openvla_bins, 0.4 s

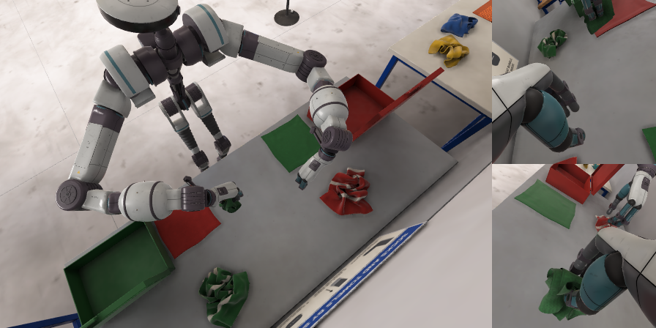R -74 152 1042, 7 43 90, 90 -41 12, 17, tips 20 35 153, 30 71 155, 6 73 154. L 270 59 1048, 14 36 92, 66 -73 18, 32, tips 21 -32 153, 30 -84 154, 6 -84 155. Base. Camera 1988, -7 -42 -90

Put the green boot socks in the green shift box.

74 133 112 129 130 130 5 128 128 128 128 128 128 128 128 128 128 128 128 128 128 128 69 128 128 128 128 128 128 128 128 128 128 128 128
